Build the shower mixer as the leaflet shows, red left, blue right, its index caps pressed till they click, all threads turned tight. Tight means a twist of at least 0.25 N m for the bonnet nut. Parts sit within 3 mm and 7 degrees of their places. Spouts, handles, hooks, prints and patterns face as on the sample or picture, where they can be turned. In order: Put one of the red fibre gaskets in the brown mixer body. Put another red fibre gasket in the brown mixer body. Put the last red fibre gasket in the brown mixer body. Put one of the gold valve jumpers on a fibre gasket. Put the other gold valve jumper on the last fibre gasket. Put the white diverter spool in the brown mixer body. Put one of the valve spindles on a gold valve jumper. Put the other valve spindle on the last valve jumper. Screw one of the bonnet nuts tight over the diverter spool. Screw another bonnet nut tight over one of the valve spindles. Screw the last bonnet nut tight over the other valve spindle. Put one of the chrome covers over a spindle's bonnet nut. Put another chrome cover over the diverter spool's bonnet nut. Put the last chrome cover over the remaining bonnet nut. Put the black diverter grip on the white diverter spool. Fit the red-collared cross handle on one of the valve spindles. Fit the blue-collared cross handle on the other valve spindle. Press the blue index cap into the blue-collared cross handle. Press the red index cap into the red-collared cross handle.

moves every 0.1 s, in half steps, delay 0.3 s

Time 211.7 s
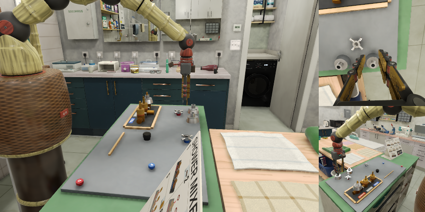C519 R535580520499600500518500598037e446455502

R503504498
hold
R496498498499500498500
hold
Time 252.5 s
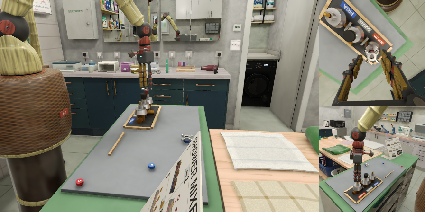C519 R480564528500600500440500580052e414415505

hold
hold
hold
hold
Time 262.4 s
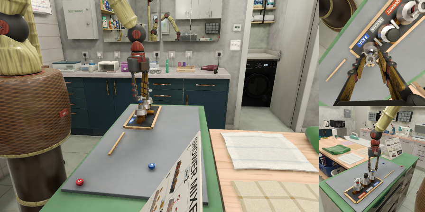C519 R475568487500600500579500561037e414413484

hold
hold
hold
hold
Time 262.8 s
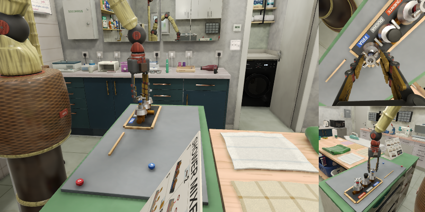C519 R475570487500600500579500561050e415414484

hold
hold
R497490499
R496484498
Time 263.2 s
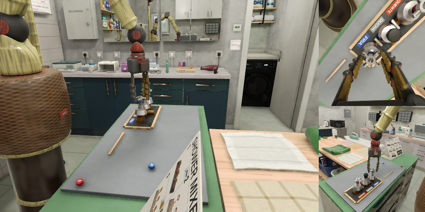C519 R475569487500600500579500561052e414413484

R494474497
R494470497500500500461
R496472498
R498482497
R496492498
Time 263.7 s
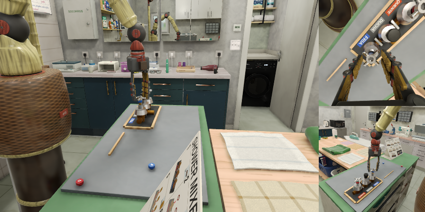C519 R475567486500600500579500561052e413412484

hold
hold
hold
hold
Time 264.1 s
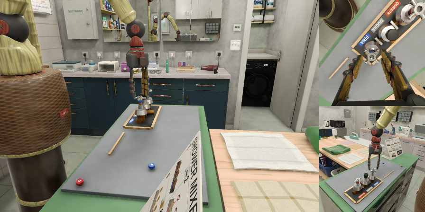C519 R474563486500600500579500561052e411410484

hold
hold
hold
hold
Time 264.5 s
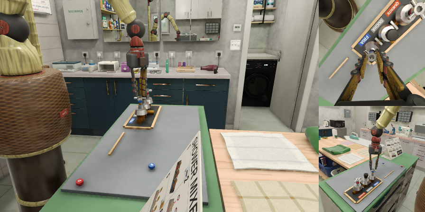C519 R474563486500600500579500561022e411410484

R498504497
R498512497
R494518497
R492520498
R489528497
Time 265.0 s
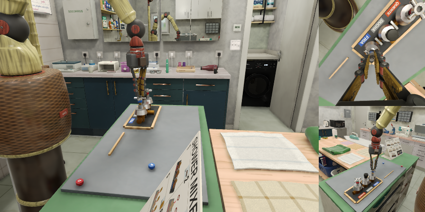C519 R474564486500600500579500561013e411410484

R490534499
R490536499
R487536498
hold
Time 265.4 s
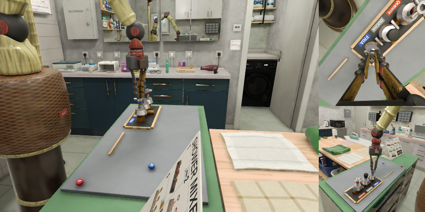C519 R474566486501600500579500561013e412411484

hold
R495514499
R499492498
R500480493
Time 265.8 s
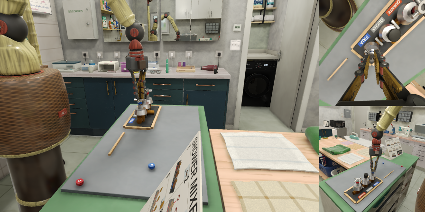C519 R474567486501600500579499561013e413412484

R498470485
R497468458501498497500
R504472431499496498522
R512488405500494500500
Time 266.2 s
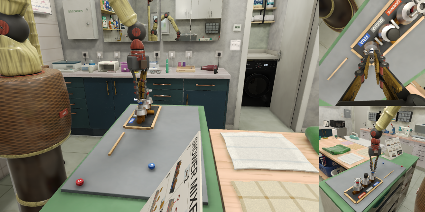C519 R475566486499600500579501561013e412411483

R519502394500494500500
R520514391500494500500
R517518393498494501500
R515520394498494501500
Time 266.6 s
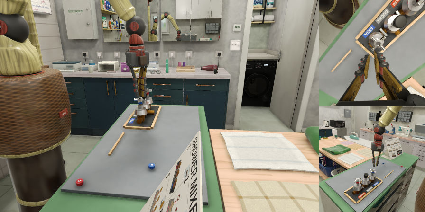C519 R476561474500600500578500563014e410409477

R515522394497494499500
R515524394499494498500
R513526395499494498500
R514526397
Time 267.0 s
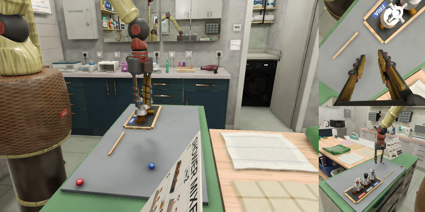C519 R481565452499600501575500566035e415414465

R515526401497496499500
R517528405497494499500
R514528409497494499500
R513530414497494499500
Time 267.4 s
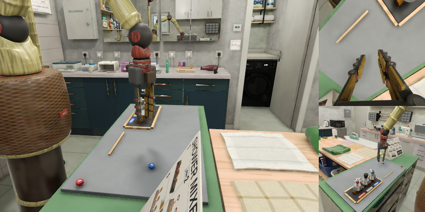C519 R484571430500600501573499569035e419421453

R513532419
R512536426497496499500
R509538432
R508540447499496498500
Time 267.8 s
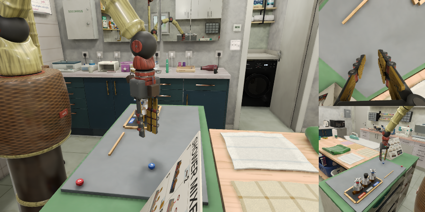C519 R487577411500600501570500572035e423430442

R506538459
R504530479
R500520493
R498508501
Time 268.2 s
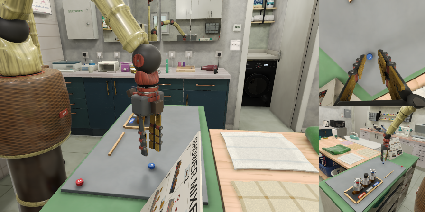C519 R490586396500600501568500573035e426441433

Re518508494
hold
R498496501
R498498501
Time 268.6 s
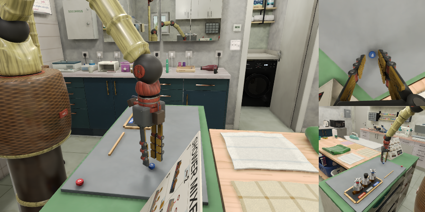C519 R491591393500600500568500574035e427445431

R499506503
R499516505500500500481
R499520505
R498516504
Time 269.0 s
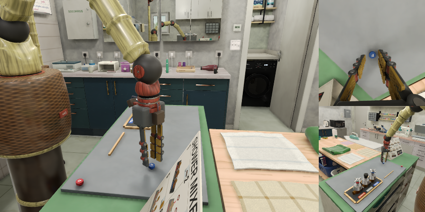C519 R491591393500600500568500574035e427445430

R499506503
hold
R497496502
R497496502
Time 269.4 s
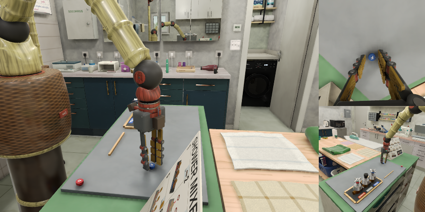C519 R491596393500600500568500574034e429448430

hold
R499496503498500501493
hold
R499496503500500500500
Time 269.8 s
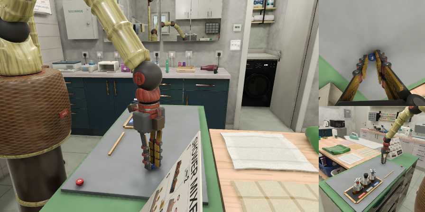C519 R490596393500600500568500574020e429448430

hold
hold
hold
hold
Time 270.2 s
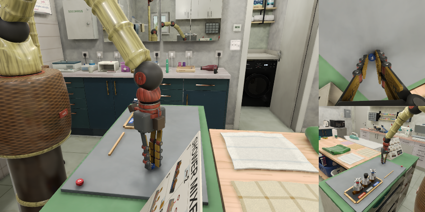C519 R491596394500600500568500574020e429448430

R498496504
R499496505
hold
R498496504
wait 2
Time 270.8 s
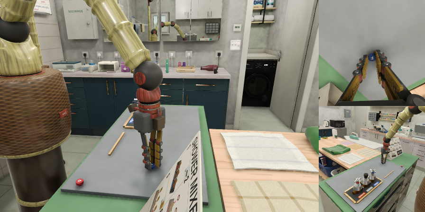C519 R491596394500600500568500574020e429448430

R499484505
R496468514500498500500
R493450536500494500500
R488440563500490500500
R486436587500486500500
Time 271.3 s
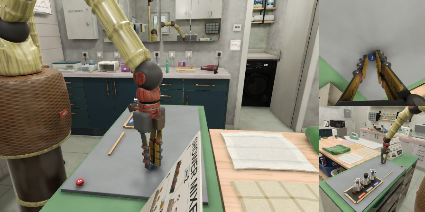C519 R491595394500600500568500574020e429448430

R484440600501484502500
R483448607501484502500
R484452608501484502500
R482458612501484502500
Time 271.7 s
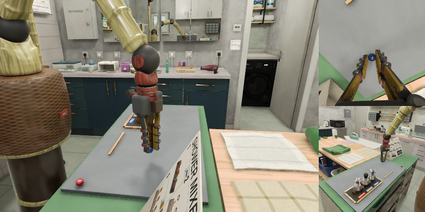C519 R489585405501600500563500578020e426436438

R482460612501482502500
R484460611503482501500
R484462611503482501500
R483464610503482501500
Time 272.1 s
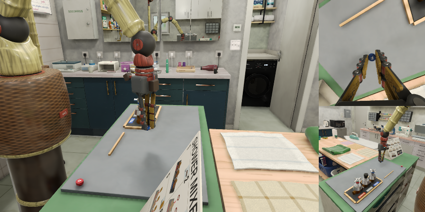C519 R486575427500600499553501585020e422424451

R482466608501484502500
R483468602501484502500
R484470600502484499500
R486474596502484499500
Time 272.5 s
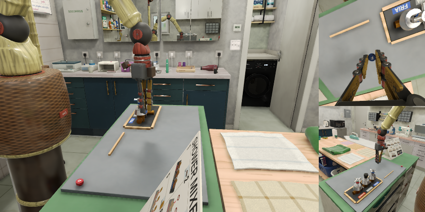C519 R483568450500600499542500591020e417416464

R483478591503486501500
R486486580503488501500
R488494567503488501500
R492504546
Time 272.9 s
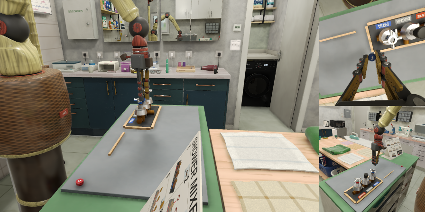C519 R479562471501600499532501595020e413410476

R493508525501496502500
R497506506
R498500501
Re513498502
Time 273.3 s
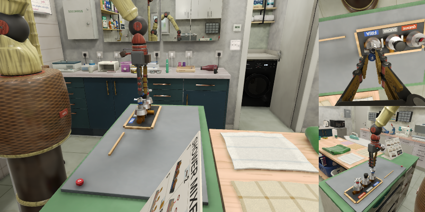C519 R477561485500600500524500597020e411409483

hold
hold
R492500498500498500500
R486504496
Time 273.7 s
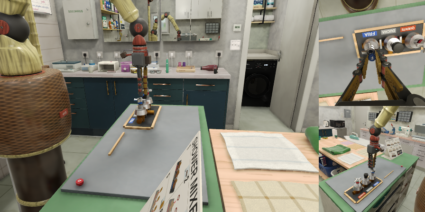C519 R477562486499600500524500597020e412409484

R484508496501498497500
R488508495
R492508498500498500500
R497506499
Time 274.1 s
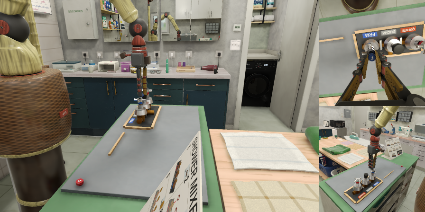C519 R476563486499600500523500597020e412409484

R499506498
R499502498
hold
R496500498
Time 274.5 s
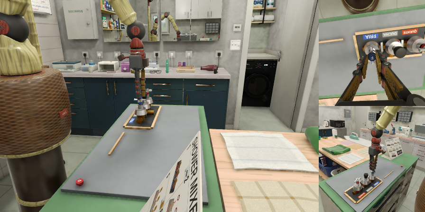C519 R475565486500600500522500598020e413410484

hold
hold
hold
R497500499500500500513
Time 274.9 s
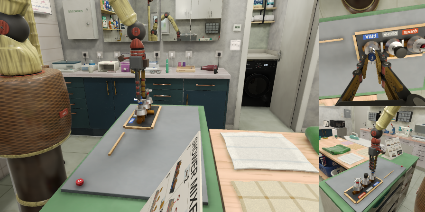C519 R475566486500600500522500598020e413410483

hold
hold
hold
hold
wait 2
